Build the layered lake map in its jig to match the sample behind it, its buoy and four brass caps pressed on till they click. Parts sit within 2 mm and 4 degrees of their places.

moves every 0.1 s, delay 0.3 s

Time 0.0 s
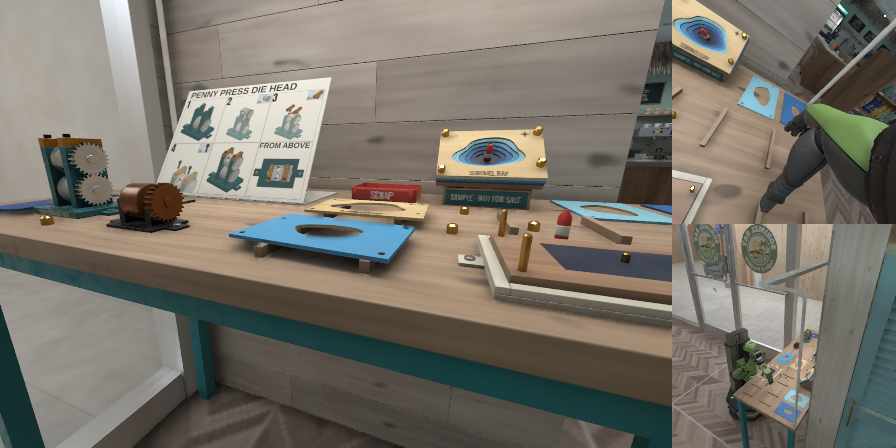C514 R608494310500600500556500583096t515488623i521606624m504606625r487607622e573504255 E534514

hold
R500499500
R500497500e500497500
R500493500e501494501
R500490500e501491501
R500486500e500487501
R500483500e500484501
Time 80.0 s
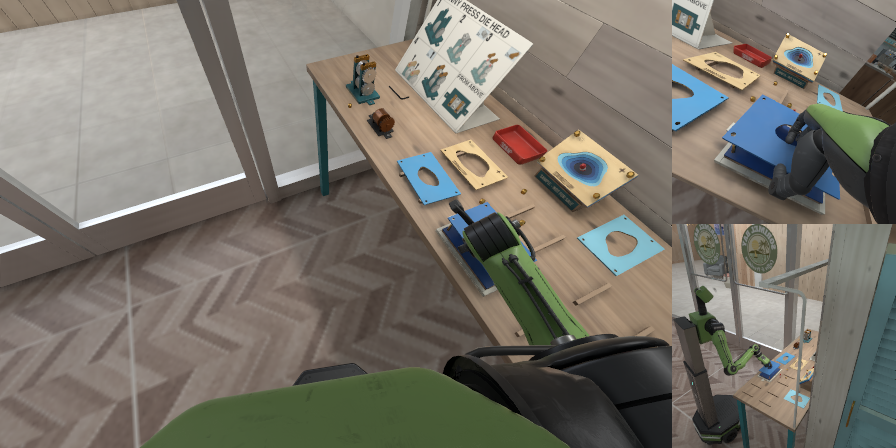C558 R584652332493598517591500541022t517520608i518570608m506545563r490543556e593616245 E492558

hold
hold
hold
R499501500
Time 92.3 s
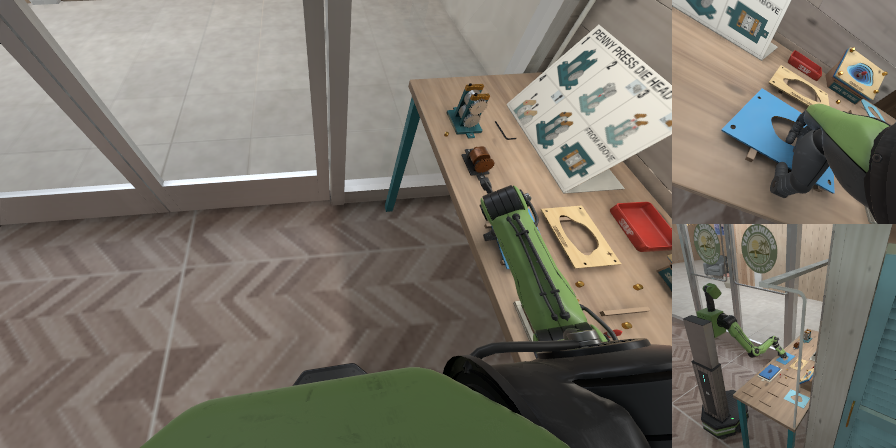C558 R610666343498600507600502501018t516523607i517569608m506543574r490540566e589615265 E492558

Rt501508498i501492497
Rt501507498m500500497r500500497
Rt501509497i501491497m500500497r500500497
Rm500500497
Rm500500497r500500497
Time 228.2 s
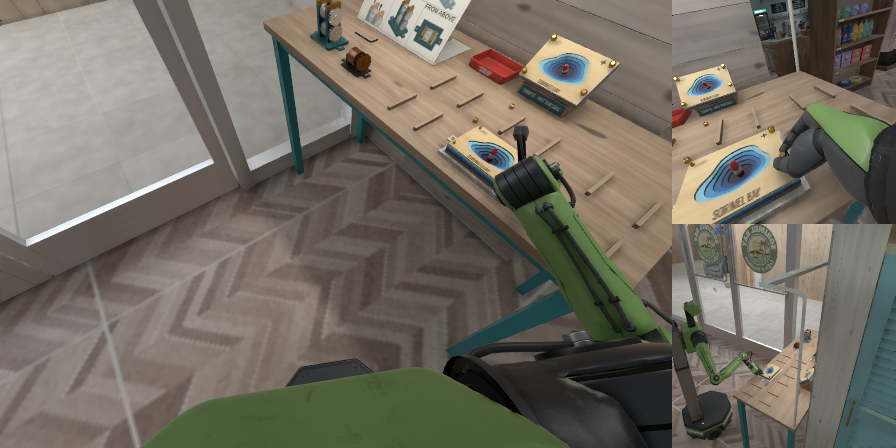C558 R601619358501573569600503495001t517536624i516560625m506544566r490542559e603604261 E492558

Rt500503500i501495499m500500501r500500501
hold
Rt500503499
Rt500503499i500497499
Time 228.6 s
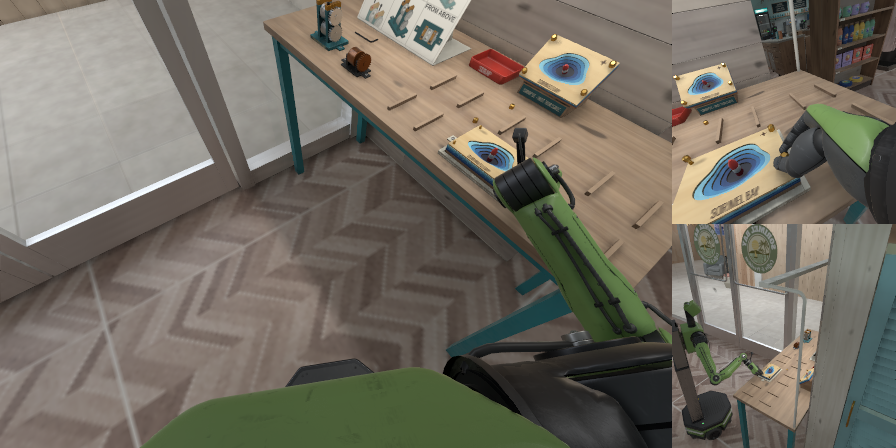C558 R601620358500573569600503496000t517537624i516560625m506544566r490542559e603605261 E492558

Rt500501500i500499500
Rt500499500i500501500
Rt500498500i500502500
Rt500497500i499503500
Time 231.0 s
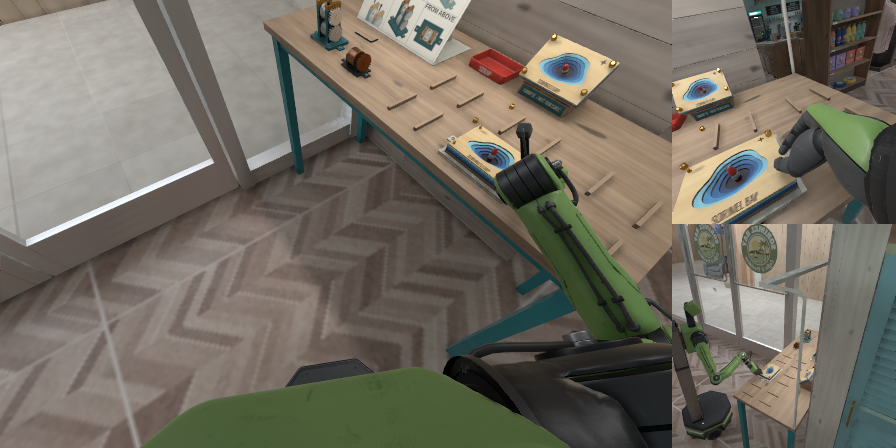C558 R601617357504573569600503491000t515537624i516557625m506544574r490540566e603604262 E492558

R500502500t500503499i500497499
R500505500500499500500t501511496i502488496m500500498r500500498
R501506500t502520492i504479491m500500497r500500497
R502506500499500500500t500506499i501496499m500500497r500500497
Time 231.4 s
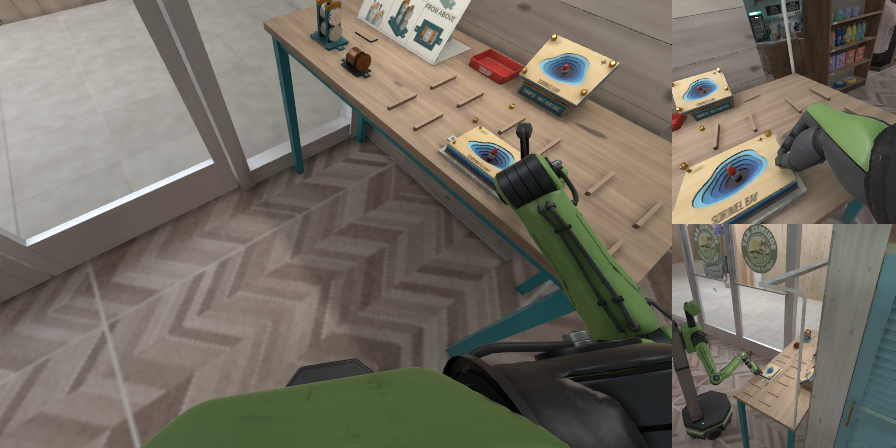C558 R601617357504573569600503491000t515541625i516554626m506544574r490540566e603604262 E492558

R502508500t501520493i503484493m500500497r500500497
R503509500t501521493i503482492m500500497r500500497
Rt500522492i503480491m500500497r500500497
R504507500498501500500t500521492
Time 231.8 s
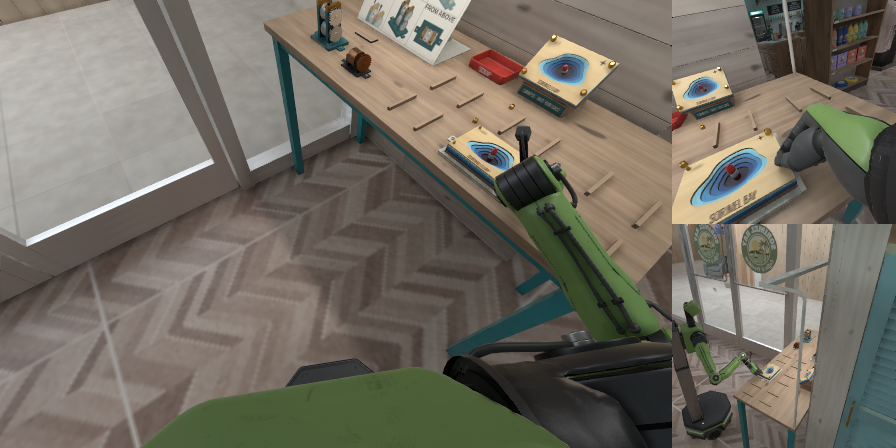C558 R601618357503573569600503492000t516541625i517551626m506544571r490540563e604604261 E492558

R502502501499501500500t499513495i501487494m500499500r500500501
R501496502t498505497i500494497m500500504r500500504
R501496502t498489499i498510500m500500506r500500506
Rt499485500i498515500
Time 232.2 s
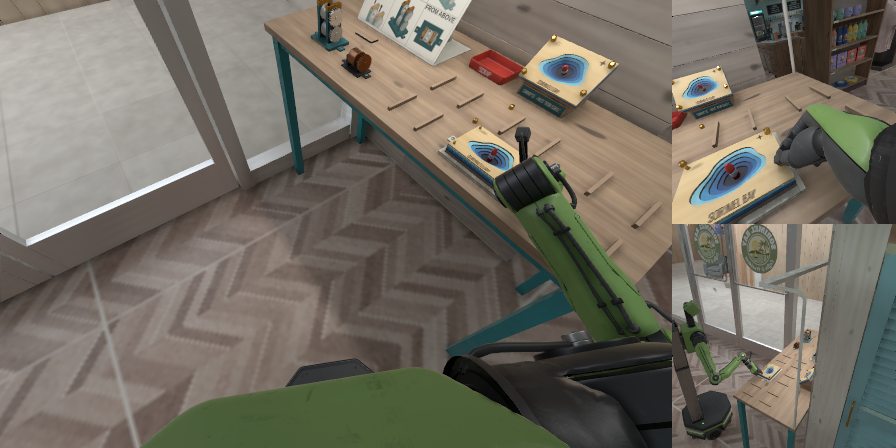C558 R602619357503573569600503492000t518543625i518552626m507544568r490540560e604604261 E492558

Rt499486500
hold
hold
hold
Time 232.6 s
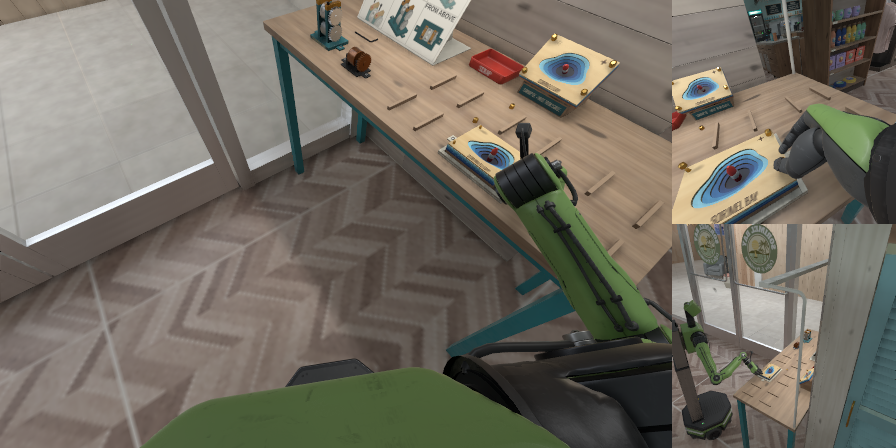C558 R601618357503573568600503491006t515532625i516562625m507544574r490540566e603604262 E492558

hold
hold
R500503499500499500500
R500507499500498500500
R500509500500498500500
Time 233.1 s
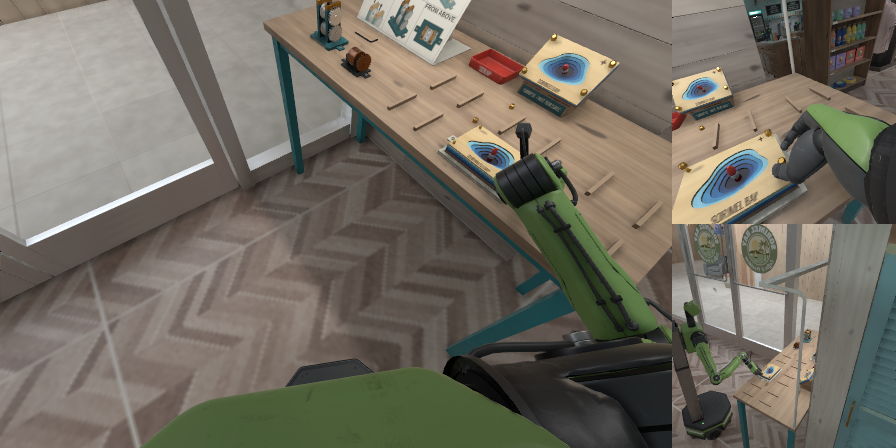C558 R601618357503573568600503492013t515527624i515567626m507544574r490540566e603604262 E492558

R500508500500498500500
R500505500
R500502500
hold
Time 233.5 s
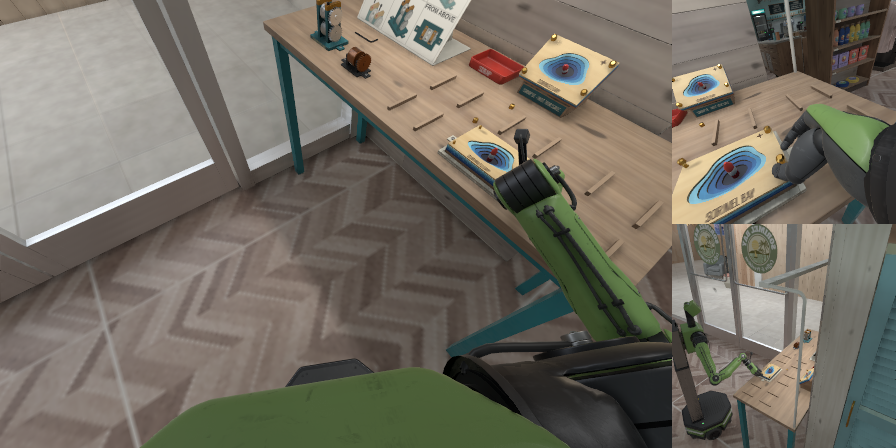C558 R601620357502573568600503494013t515527624i515567626m507544574r490540566e604604260 E492558

R500501500500500500500
Rt499504500i500496500
Rt499504500i500495500
R501501501t499504500i500495500
Rt499505500i501494500
Ri501494500
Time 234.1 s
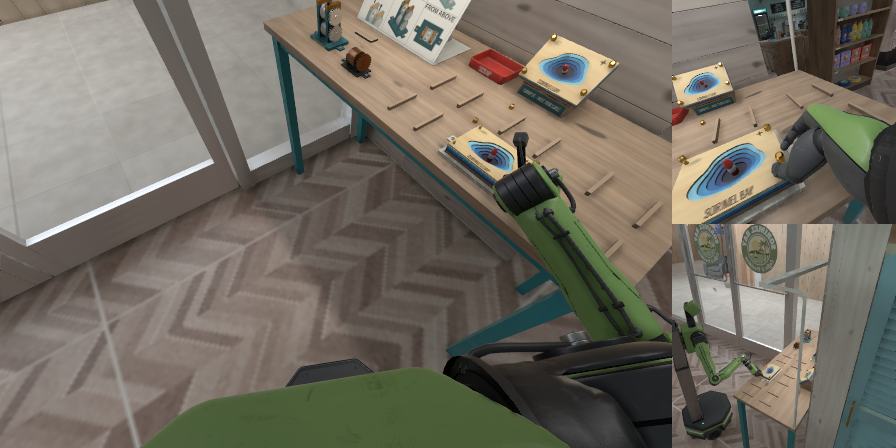C558 R601621357501573569600503495012t516528624i515566626m507544574r490540566e604604259 E492558

Rt499504500i501493500
Rt498500499i500492499
Ri501490499
Rt499504499i501493498
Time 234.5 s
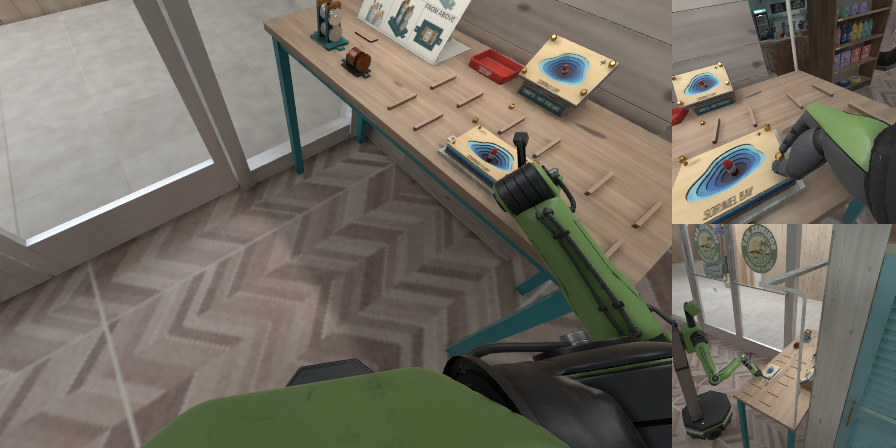C558 R601621357501573569600503495005t517532625i516562626m507544574r490540566e604604260 E492558

Rt500509498i502489496m500500499r500500498
Rt500514497i502487495m500500497r500500497
Rt499515496i502488495
Ri502489495m500500497r500500497
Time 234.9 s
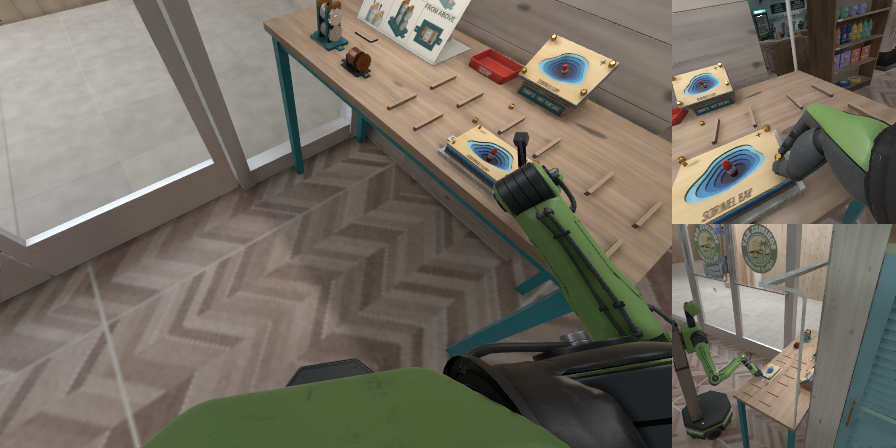C558 R601621357501573569600503495004t516531624i516557627m507544574r490540566e604604260 E492558

R500499501m500500497r500500497
R500498501m500500497
R500497501500501500500t500513496i502487495m500500497r500500497
Rt500509498i502490497m500500497
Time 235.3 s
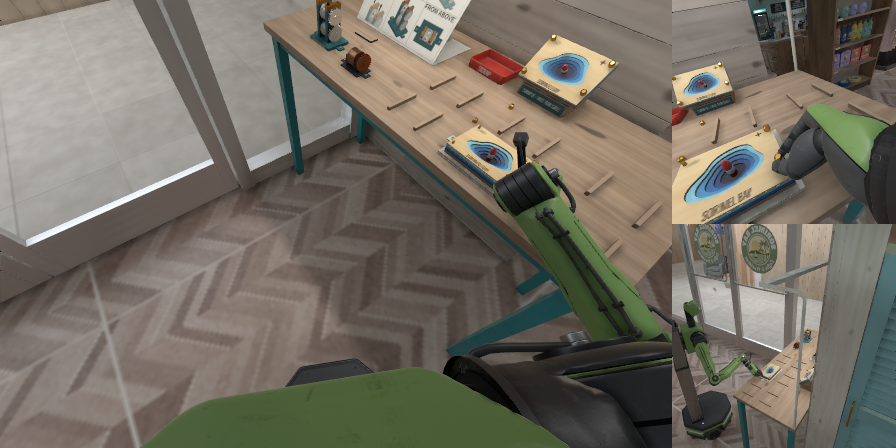C558 R601621357501573569600503495002t517532625i516556627m507544571r490540563e604604260 E492558

R500497500t501511497i502489496m500500497r500501497
Rt501512497i502488496m500500497
Rt501514496i502487495m500500497r500501498
Rm500501498r500501498
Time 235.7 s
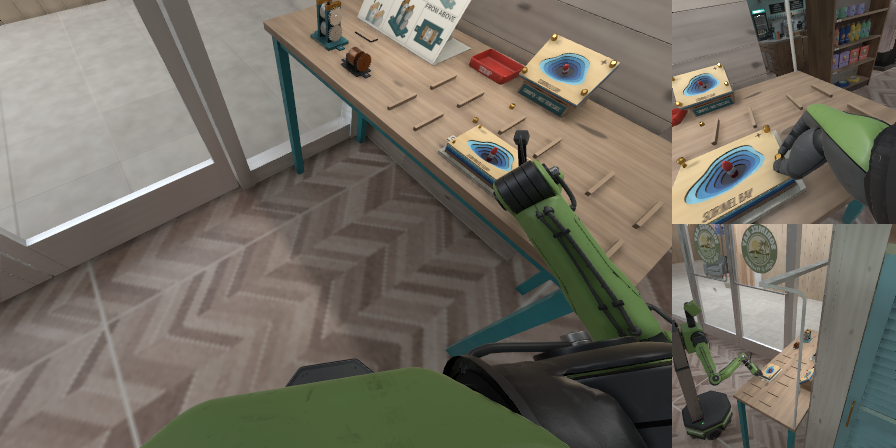C558 R601620357502573568600503494002t515533625i516557626m507544567r490541559e603604260 E492558

Rt502514496r500501499
R499502500i502488496m500501499r500501499
R499504500500499500500t501510497i501491497
R500504500t500503499i500497499
Rt500499500i500501500m500499500r500499500
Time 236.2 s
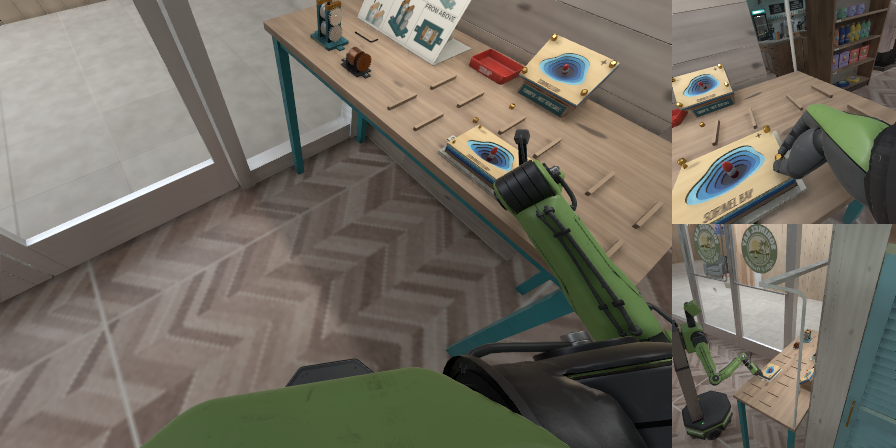C558 R601620357502573569600503494002t515533625i516556626m507545563r490542556e604604260 E492558

R500502500t500498500i500502500
Rt500497500i500503500
Rt500495500i499504500
Rt499494500i499507500m500500502r500499505
Rt499494500i499505500m500499507r500498506
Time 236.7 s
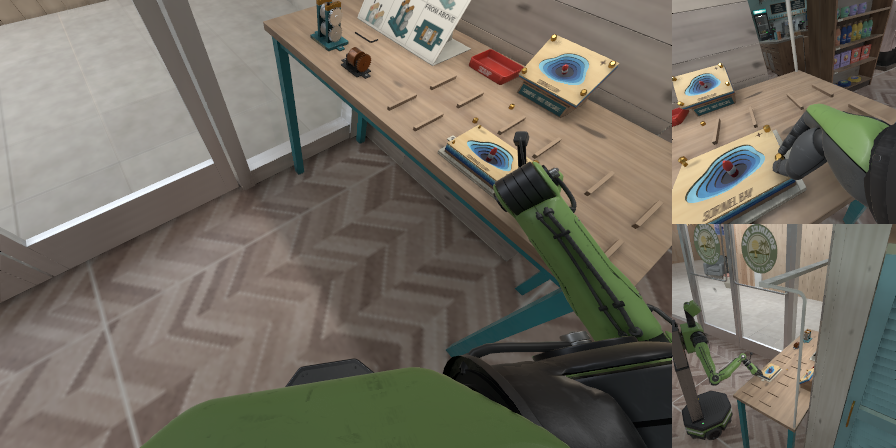C558 R601621357501572569600503495004t515531625i516558626m507545563r490542556e604604260 E492558

Rt498494500m500499505r500498506
Rm500498505r500500505
R500500500t498493500i500502499m500499504r500500504
R500497500t497494500
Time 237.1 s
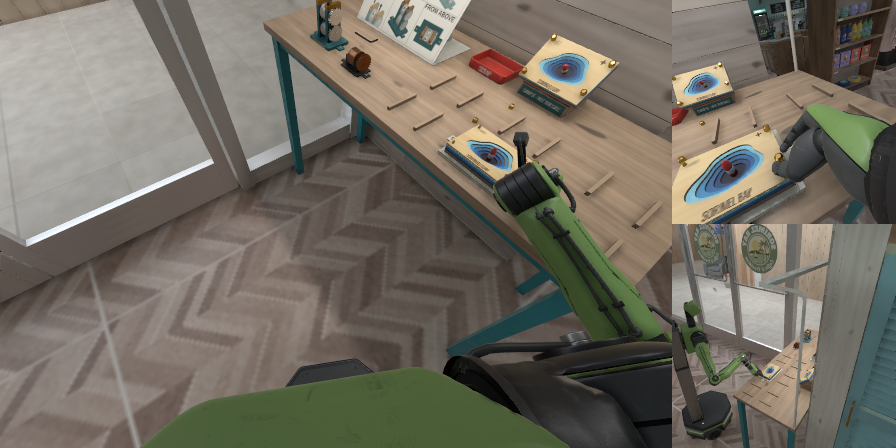C558 R601621357501573569600503495009t516530624i515564626m507544566r490541560e604604260 E492558

R500493499500502500500t497492500i500504499r500500502
R498489497500503500500t499496500i500504500m499501502
R495487493500503500500t501501500
R491488485500502500500t501503500
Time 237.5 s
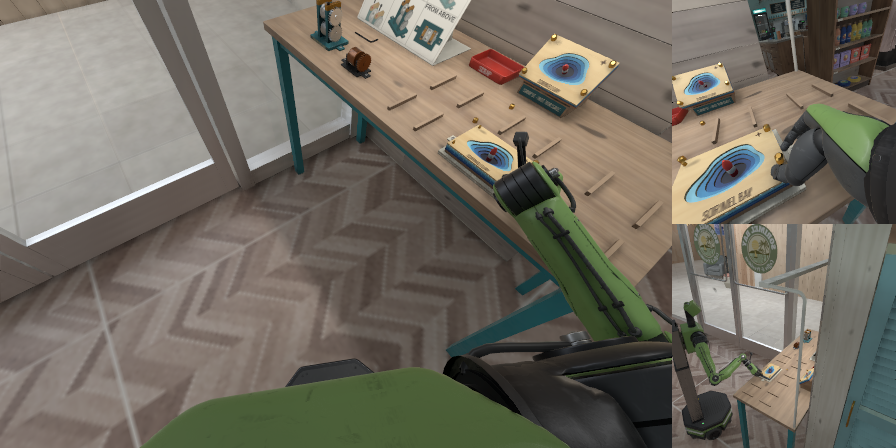C558 R601621357501573569600503495016t515523624i515566625m507542572r490540565e604604260 E492558

R489490479500502500500t501503500m500501501
R490493479
R492496484
R495499492
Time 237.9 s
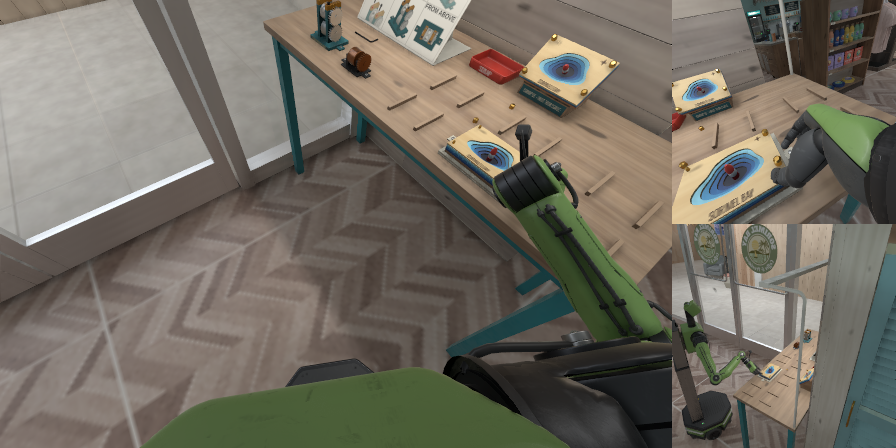C558 R600616355504573569600503491020t514521624i515570625m506543573r490540566e604603260 E492558

hold
R499500500
hold
R499499501
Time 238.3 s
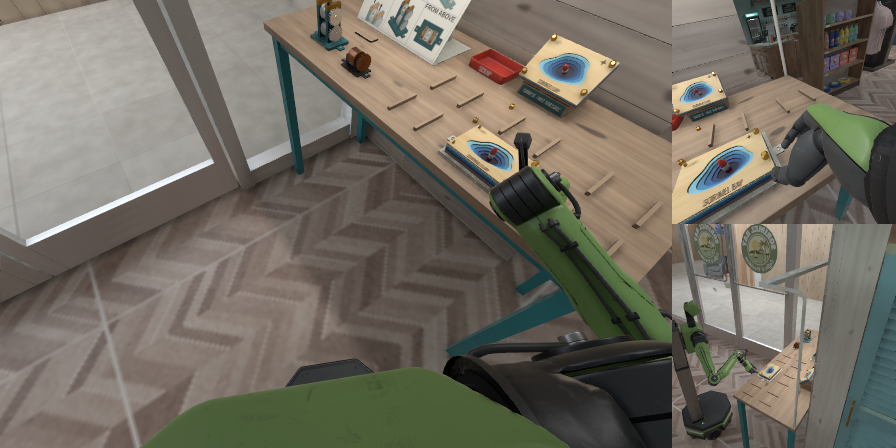C558 R596614347505572569599503489019t515523624i515570625m506544574r490540566e606602258 E492558

R499496504501499500500
R497492509502497500500
R493485519505493499500
R489481527507490499500
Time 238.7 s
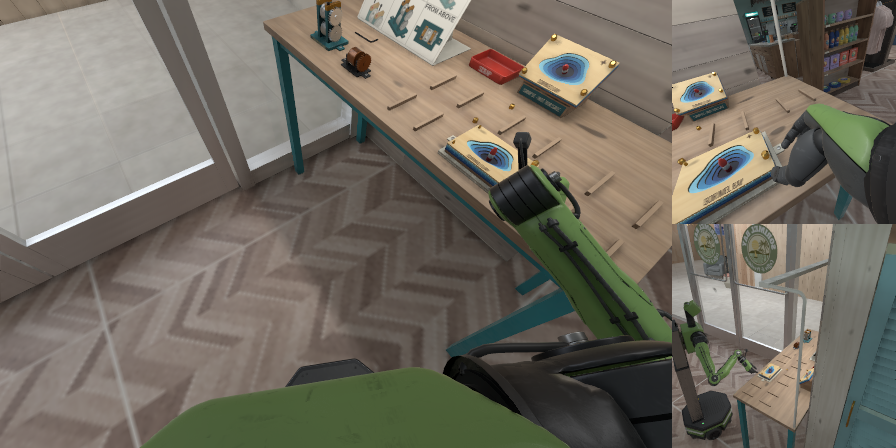C558 R596614347505573569599503490019t515523624i515570625m506544574r490540566e605602258 E492558

R487479532509488500500
R485480533509488500500
R485481532509488500500
R485482530509488499500
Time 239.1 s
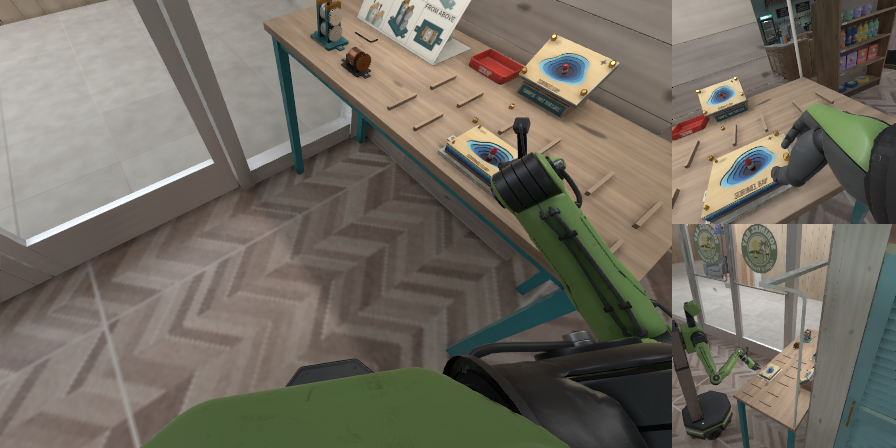C558 R592607356497567574600503501019t515523624i515570625m506544574r490540566e604603262 E492558

R489486523507491499500
R493491514505495500500
R496495506503497500500
R498498501501499500500
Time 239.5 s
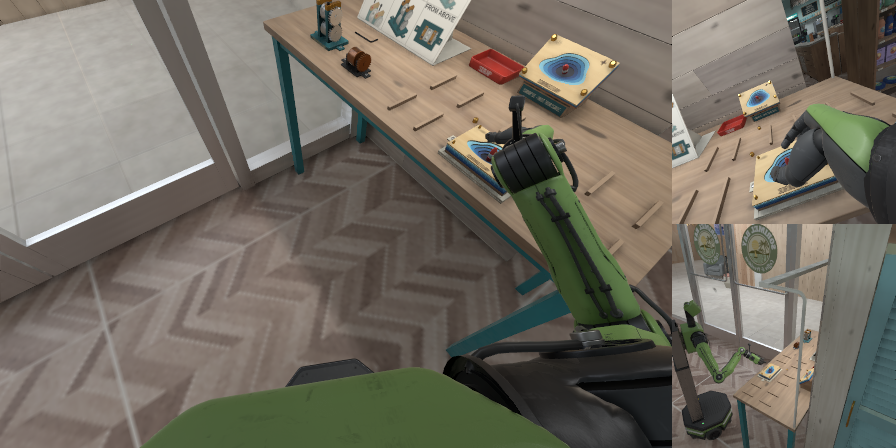C558 R585599370484557580598501518019t515523624i515570625m506544574r490540566e600605268 E492558

R500500499
hold
B501500499
B509500494
B523500485
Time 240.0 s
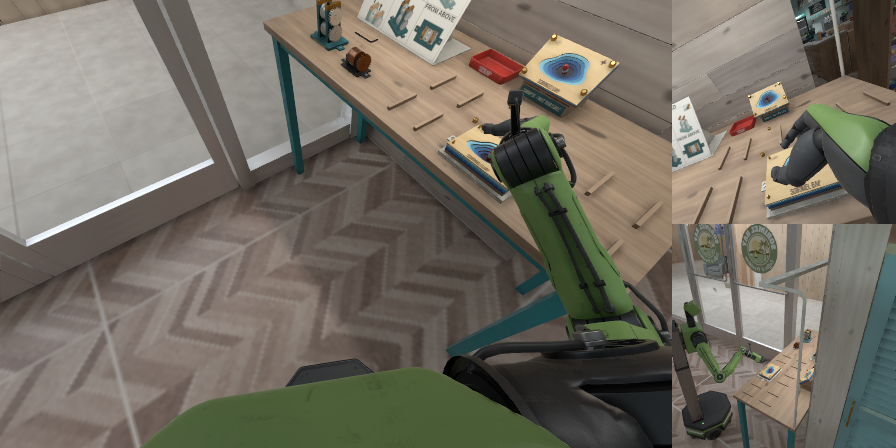C558 R584597372482555582598500522019t515523624i515570625m506544574r490540566e598606269 E492558

B539499475
B550499468
R501502503 B554498466
B550498467
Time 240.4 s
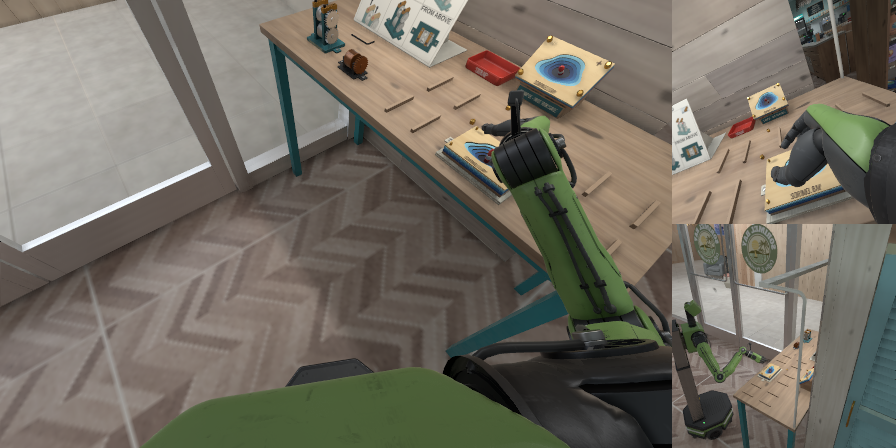C557 R584597373482555582598500521019t515523624i515570625m506544574r490540566e598606271 E492558

B541499473
B528499484
R498499498
R499498498
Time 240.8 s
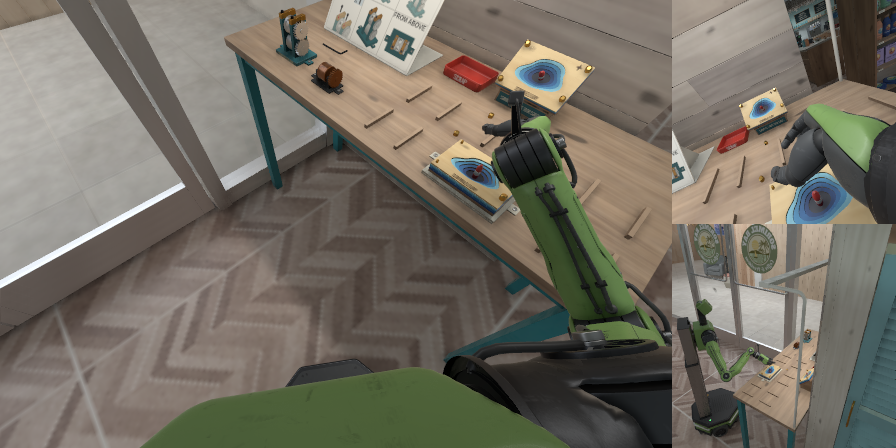C558 R584597372482555581598500521019t515523624i515570625m506544574r490540566e599606268 E492558

hold
hold
hold
hold
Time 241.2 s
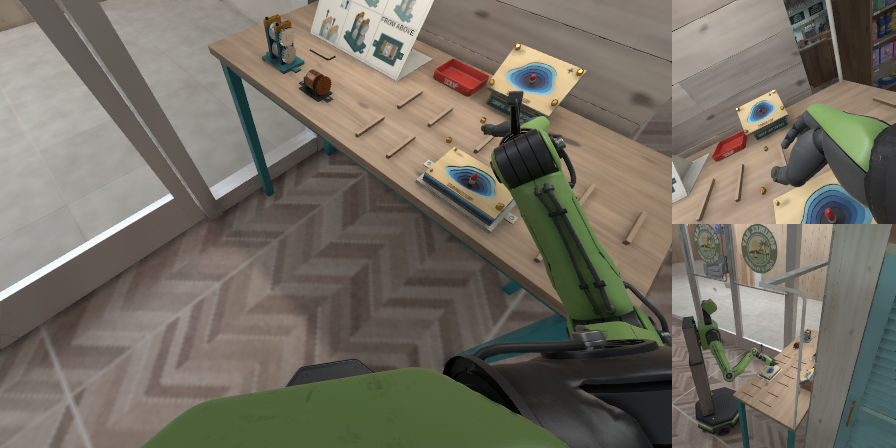C558 R584597372482555581598501522019t515523624i515570625m506544574r490540566e598606269 E492558

hold
R500500500
R498504504498499499500
R497510509496497498500
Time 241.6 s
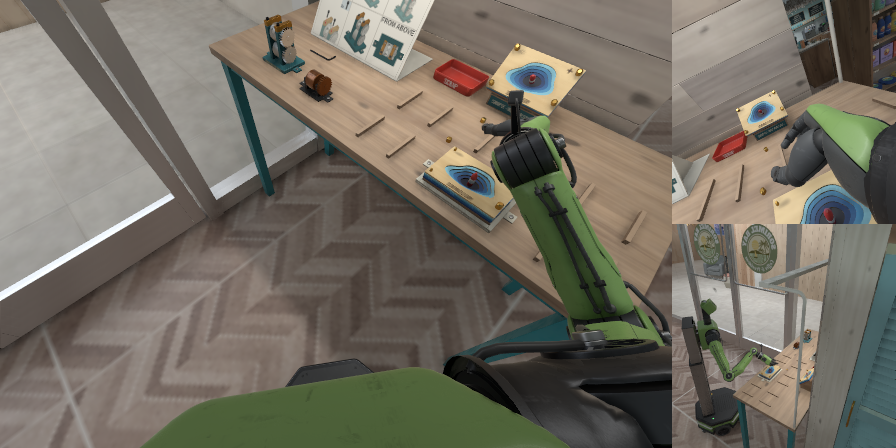C558 R584597372482555581598500521019t515523624i515570625m506544574r490540566e598606269 E492558

R494519516493495497500
R491525521490493496500
R490529525488492494500
R490530526487491494500
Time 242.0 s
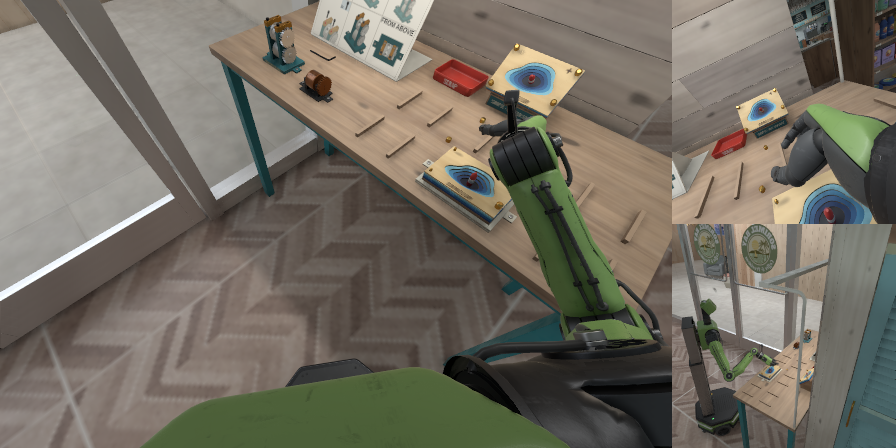C558 R583599374481558580597500523019t515523624i515570625m506544574r490540566e596607271 E492558

R490530525487491494500
R490528523487491494500
R493521517490493495500
R496514509494495497500
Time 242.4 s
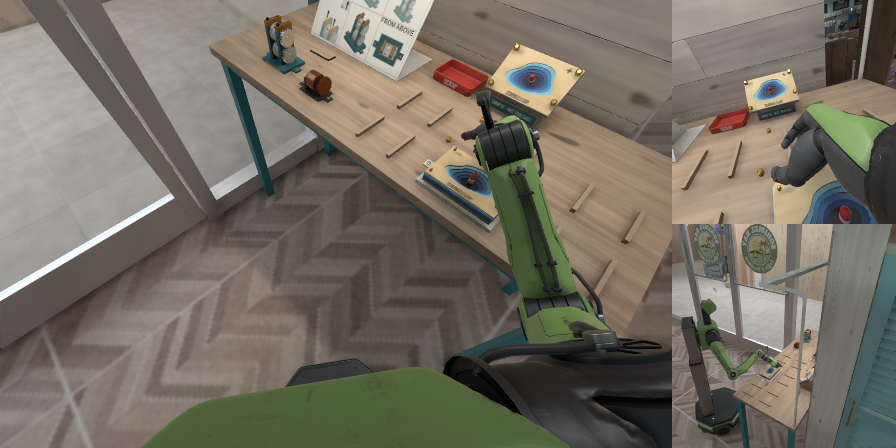C558 R579612383478571566594497534019t515523624i515570625m506544574r490540566e584613279 E492558

R499507503497498498500
hold
R500499500500500500500
hold
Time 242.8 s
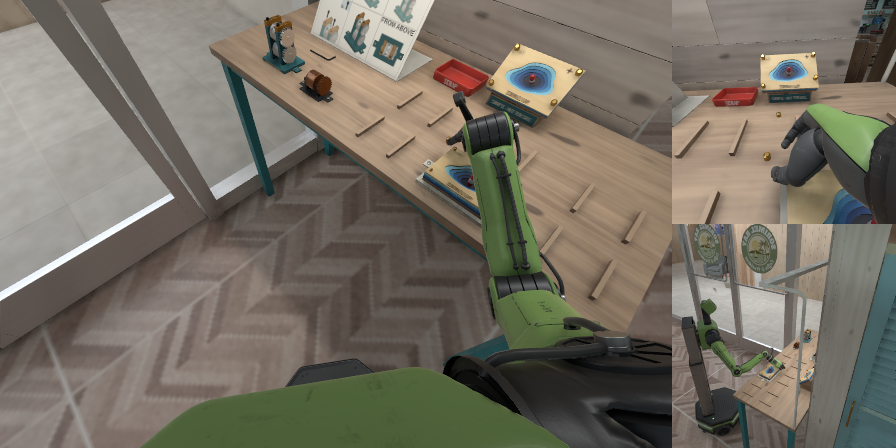C558 R576622390476582552589497545019t515523624i515570625m506544574r490540566e576614286 E492558

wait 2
R501502503i500499500
R502505508500500501500t501505499i501495499m500500499r500500499
R502508514t501500500i500499500m500500501r500500499
R502510517500500502500t500504500i500496500m500500499
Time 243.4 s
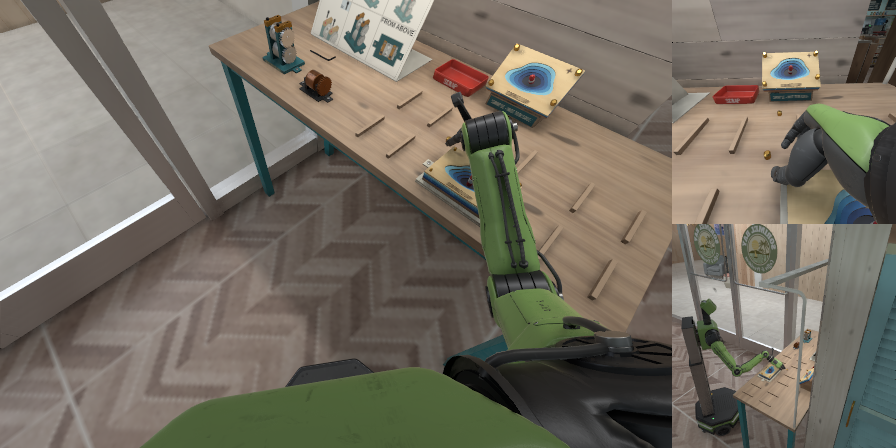C558 R576622391476582551589497546019t515523624i515570625m506544574r490540566e575614286 E492558

R501510516t500500501i499501501m500500501r500500501
R501510513500500501500t500502500i500498500m500500499r500500501
R500509509500499501500t500499500i500501500m500500501
R499508506500499500500i500499500
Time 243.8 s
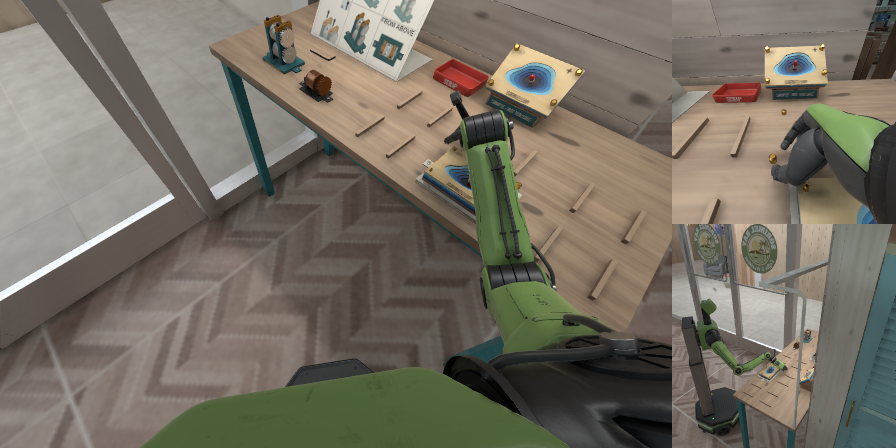C558 R577626396474582551589499546014t515526624i516567625m506544574r490540565e573613289 E492558

R499506503500499500500t500504499i500495499m500500499r500500499
R499504502500499500500t500502500i500499500m500500501r500500499
Rt500503500i500497499m499500500
Rt500506499i501494499m500500498r500500498
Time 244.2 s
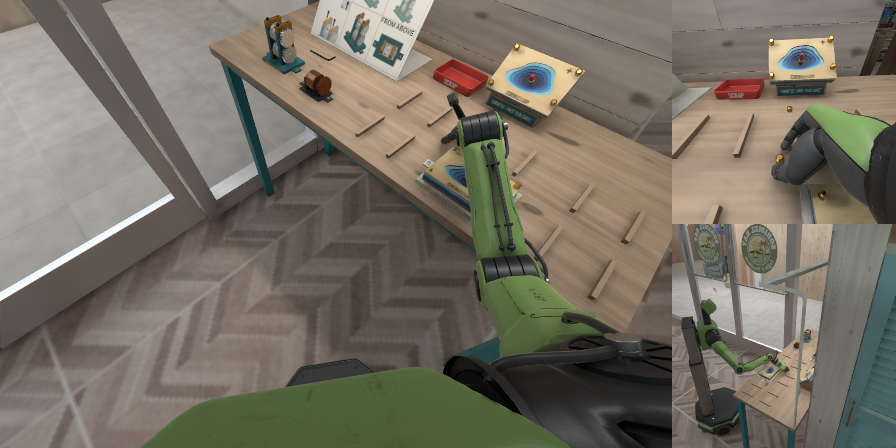C558 R577630400473582551588500547015t515525624i516567625m506543574r490540566e571612292 E492558

Rt500509498i501490497m500500497r500500497
Rt500509498m500500497r500500497
Rt500507499i501494499m500500497r500500497
Rt499505499i500497500m500500497r500500497
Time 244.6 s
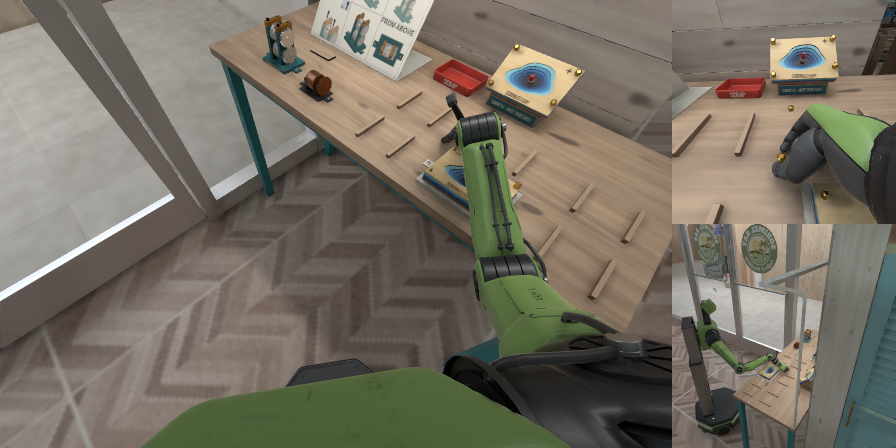C558 R576630401473582551588500547006t516531623i516561624m506543573r490540564e570612293 E492558

Rt499501500i500499500m500500497
Rt499502499i500498499m500500497r500501497
Rt499501500i500499500m500500497
R500501500t499502499i500498499m500500497
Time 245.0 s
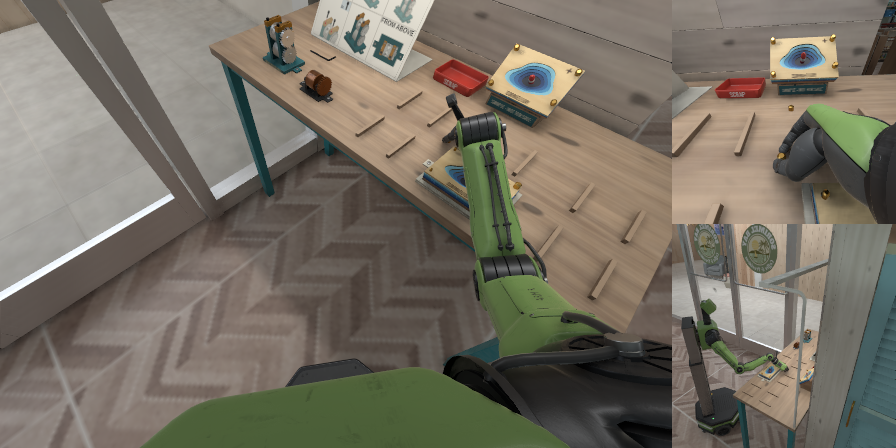C558 R576630401473582551588500547002t517534623i516559624m506543569r490540561e570612293 E492558

Rt499501500i500499500m500501498r500501499
Rt499503499i500497499
R500499500t499504499i501496499m500501499r500501499
R500496500t499505499i501494498m500501499r500501499
